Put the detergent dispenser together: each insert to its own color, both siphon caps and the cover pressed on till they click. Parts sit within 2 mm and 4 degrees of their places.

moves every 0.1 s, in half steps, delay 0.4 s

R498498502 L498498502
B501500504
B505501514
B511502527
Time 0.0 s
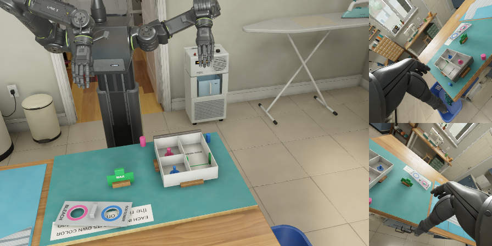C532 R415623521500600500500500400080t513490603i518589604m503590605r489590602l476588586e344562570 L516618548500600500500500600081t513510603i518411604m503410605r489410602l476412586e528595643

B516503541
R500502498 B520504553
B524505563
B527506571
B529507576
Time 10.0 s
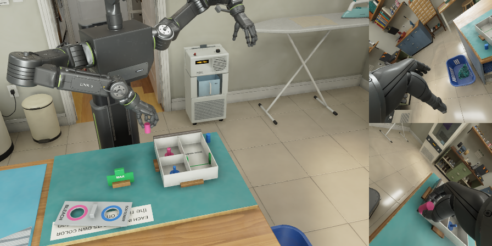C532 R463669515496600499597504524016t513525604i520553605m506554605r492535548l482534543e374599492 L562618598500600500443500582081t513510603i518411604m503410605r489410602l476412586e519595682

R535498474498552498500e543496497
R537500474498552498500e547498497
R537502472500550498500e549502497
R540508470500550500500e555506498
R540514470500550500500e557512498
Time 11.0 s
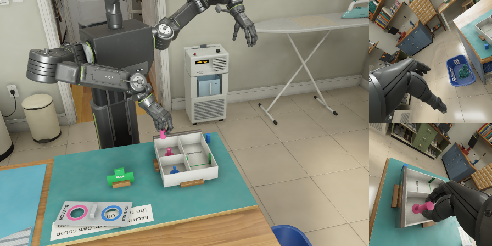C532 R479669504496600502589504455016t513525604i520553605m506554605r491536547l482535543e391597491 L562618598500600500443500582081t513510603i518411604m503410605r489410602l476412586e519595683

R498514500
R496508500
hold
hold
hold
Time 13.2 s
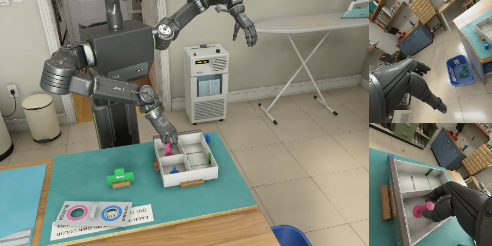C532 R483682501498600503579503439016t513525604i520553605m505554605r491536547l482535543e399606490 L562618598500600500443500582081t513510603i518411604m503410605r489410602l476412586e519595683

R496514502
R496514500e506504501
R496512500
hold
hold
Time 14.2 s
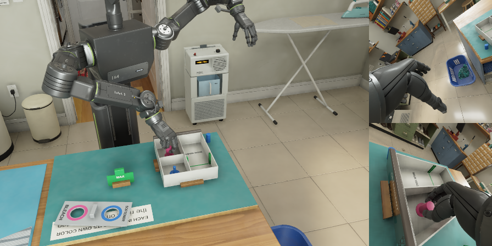C532 R483687501499600503579503439016t512525604i521553605m505554605r491536547l482535543e400609490 L562618598500600500443500582081t513510603i518411604m503410605r489410602l476412586e519595683

R496494500t500499500i500502500m500502500
R496480500t500498500i500503500m500502500
R498468500t500498500i500503500m500503500
R504464496t500496500i500504500m500503500
R511470489498500498500i500504500m500503500r500498502l500499502
R520482484496500498500r500498505l500498504
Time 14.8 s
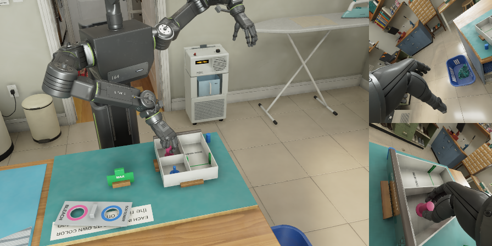C532 R483686501498600503579503439019t512523604i521554605m505556605r491536547l482535543e401609490 L562618598500600500443500582081t513510603i518411604m503410605r489410602l476412586e519595682

R522492480494500497500r500499504l500499503
R518502484i499500500r500500506
R511508491t501500500l501500501
R502516496m501500500l501500501
R498524500r500500502
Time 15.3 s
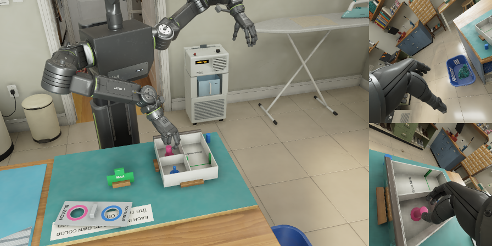C532 R484681500499600502579502439027t512519604i521559605m505559605r491534549l481534545e400606490 L562618598500600500443500582081t513510603i518411604m503410605r489410602l476412586e519595682

R496528500l500500501e506516499
R496536500l500500501e508518499
R496536498t500499501l500500501e506518499
Rl500500501e504518498
R498534496t501497502l500500501
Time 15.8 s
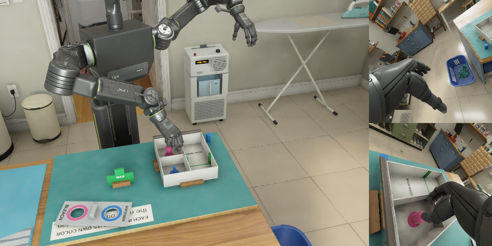C532 R487682498500600500579500439028t513519604i520559605m505559605r491534555l482533547e402607490 L562618598500600500443500582081t513510603i518411604m503410605r489410602l476412586e519595683

Rl500500501
Rt502496503
Rl501500501
R499522494t503488502i500507500m500507500
R497502494t503486502
R500482498t504484502
R505460507498502498500t503484501
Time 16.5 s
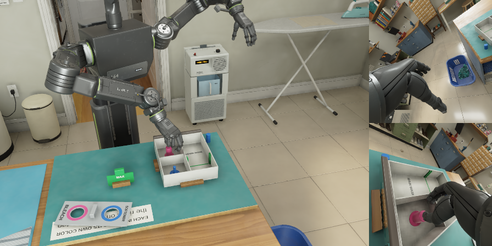C532 R487683498499600501579501439026t511521603i520559605m506559605r491534556l482533549e403607491 L562618599500600500443500582081t513510603i518411604m503410605r489410602l476412586e519595682

R526446523498504498500t502487500e523468511
R551444546500508498500t499501499e560466523
R577458563500512500500t498506499
R594476573502518502500t498508499
R600488576502520502500
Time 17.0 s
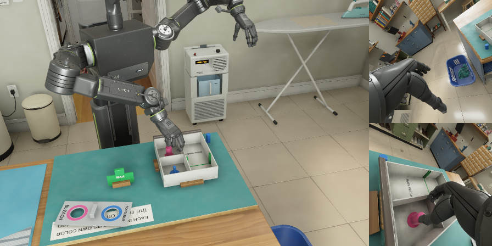C532 R488681497499600501579502438046t515508606i520566605m506566605r491534556l482533550e403606491 L563619597500600500443500582081t513510603i518411604m503410605r489410602l476412586e519595682

R600498578502520502500t499502500e622512562
R594506575502518500500e615516567
R588514572500514500500e605528568
R572522558500512500500e580550553
R552530542e556562537
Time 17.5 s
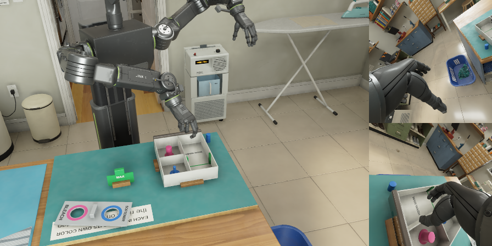C532 R500673507498600501574502433043t513511604i520566605m506566605r491534556l482533550e420602497 L562618598500600500443500582081t513510603i518411604m503410605r489410602l476412586e519595682

R530528523e532556520
R511518511500502498500
hold
R498502502
hold
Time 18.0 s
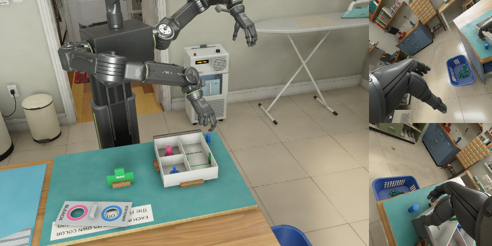C532 R520676522497600503565504424042t513512604i520566605m506566605r491534556l482533550e439609508 L563618598500600500443500582081t513510603i518411604m503410605r489410602l476412586e519595683

hold
R496514502t500503500i500497500m500497500e500526498
R496530502t500505500i500495500m500495500e498544496
R496544502e498560498
R496550500t500504500i500495500m500495500e498566500
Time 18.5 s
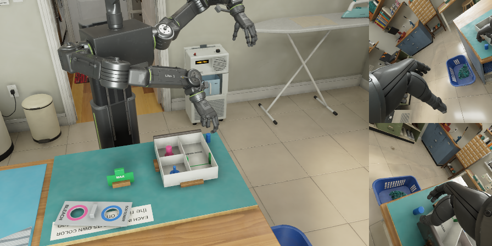C532 R522679523497600503565504424042t513512604i520566605m506566605r491534556l482533550e440613509 L562618598500600500443500582081t513510603i518411604m503410605r489410602l476412586e519595683

R496540500t500504500i500495500m500495500e500558502
R496528502t500504500i500495500m500495500e498546502
Rt500504500i500495500m500495500
Rt500504500i500495500m500495500
Rt500504500i500495500m500495500
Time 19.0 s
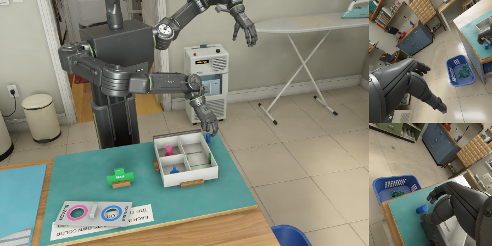C532 R522684523497600503565504424033t513516604i520562605m506562605r491534556l482533550e440621509 L562618598500600500443500582081t513510603i518411604m503410605r489410602l476412586e519595682

R498500500t500505500i500495500m500495500
Rt500505500i500495500m500495500
Rt500505500i500495500m500495500
R496484502t500503499i500499499m500499499
R496460500t500507498i500498499m499498498r500500498l500500499e496492496
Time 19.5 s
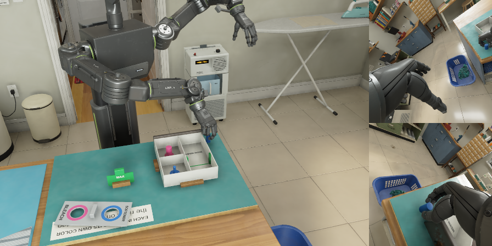C532 R522688523497600503565504424018t513522605i520553605m506553605r491534556l482533550e439626509 L562618598500600500443500582081t513510603i518411604m503410605r489410602l476412586e519595683

R493428493500496500500t501512496i499496498m499496497l500500498e489460487
R486400482500494500500m499495497r500500497e482418482
R470394460500490500500t501511497i499494498m500493498l501500498e463386472
R451410434500490500500r500500498l501500498e438400459
R436440408502488500500r500500498e419436449
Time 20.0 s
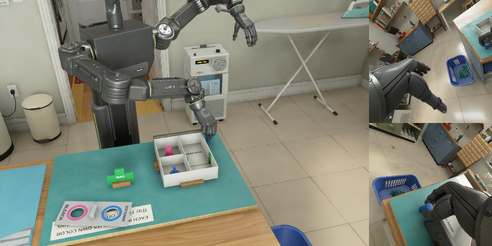C532 R522687523497600503565504424012t513525605i520550605m506550605r491534555l482533550e439626508 L562618598500600500443500582081t513510603i518411604m503410605r489410602l476412586e519595683

R426468393502488500500r500500498l500500498e404472443
R423486385502488500500e398492444
R421496384500486500500r500500498l500500498
R421498384500486500500
R418500386500488502500r500501498l500501498
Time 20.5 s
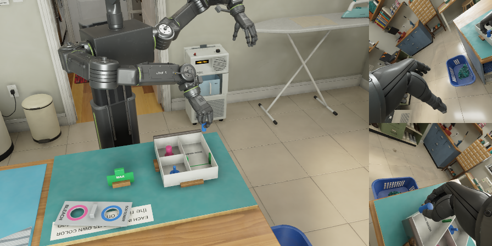C532 R516669514498600502569503428010t513526604i520549605m506550605r491534552l483533546e430609502 L562618598500600500443500582081t513510603i518411604m503410605r489410602l476412586e519595683

R422508389500490502500
R427520395500490500500
R439532415r500501499l500501499
R458542441498494500500
R475540469
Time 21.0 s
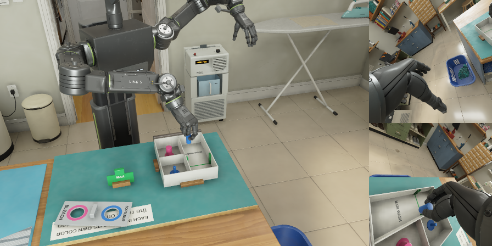C532 R500667491497600503576504435010t513526604i520549605m506550605r492534549l482534544e409609492 L562618598500600500443500582081t513510603i518411604m503410605r489410602l476412586e519595683

R487530486
Rr500501499
R496508500
hold
hold
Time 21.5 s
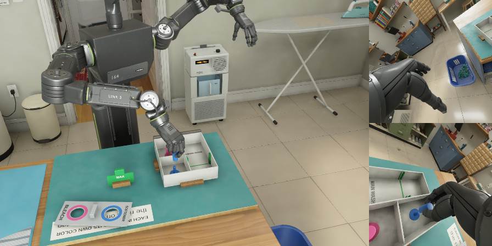C532 R489674475497600503579504439010t513526604i520549605m506550605r492535548l482535543e397614489 L562618598500600500443500582081t513510603i518411604m503410605r489410602l476412586e519595683

hold
hold
R498500502498500500500
R496506504494500499500
R496510504490500501500
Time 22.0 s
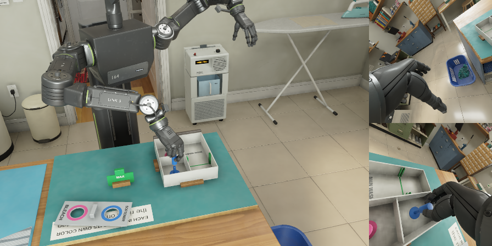C532 R489676474497600502579504439010t513526604i520549605m506550605r492536547l482535542e397615489 L562618598500600500443500582081t513510603i518411604m503410605r489410602l476412586e519595683

R496512504
R498512502
R498512502
R498514502
R498514502
R498514502
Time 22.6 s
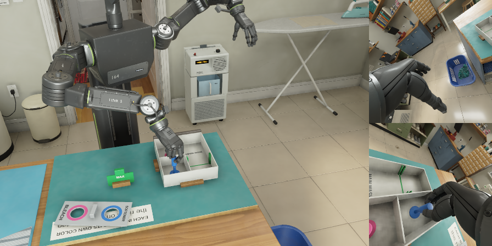C532 R489678475496600498579502439010t513526604i520549605m506550605r492536547l482535542e397616489 L562618598500600500443500582081t513510603i518411604m503410605r489410602l476412586e519595683

R496512500
R496512500
R496512500
R496514502
R498514502
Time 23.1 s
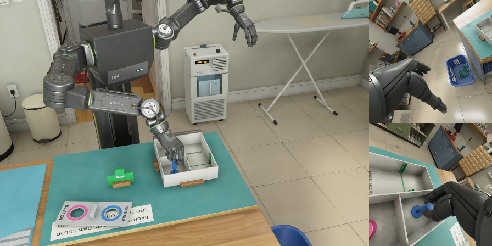C532 R489681475496600497579501439010t513526604i520549605m506550605r492536547l482535542e398617489 L562618598500600500443500582081t513510603i518411604m503410605r489410602l476412586e519595683

R498514502
R498514500
R498514500
R498514500
R496512502
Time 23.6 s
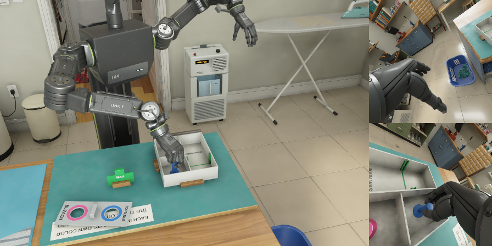C532 R489684475496600497579501439010t513526604i520549605m506550605r492536547l482535542e398619489 L562618598500600500443500582081t513510603i518411604m503410605r489410602l476412586e519595683

hold
hold
hold
R498500500t500507498i499498499m500496498
R498498500t500501500i500499500m500499500e502494500
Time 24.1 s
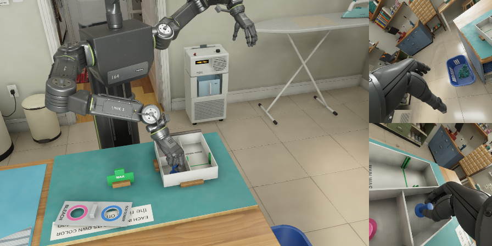C532 R489686475496600497579501439010t513526604i520549605m506550605r492536547l482535542e399621489 L562618598500600500443500582081t513510603i518411604m503410605r489410602l476412586e519595683

R498496500t500499500i500501500m500501500e502492500
R498492502t500499500i500502500m500502500
R498480502t500498500i500502500m500502500
R498466500t500498500i500503500m500503500
R502464496502500498500t500496500i500506500m500506500r500500501l500499502
R507470491502500496500t500497500r500499503l500499503
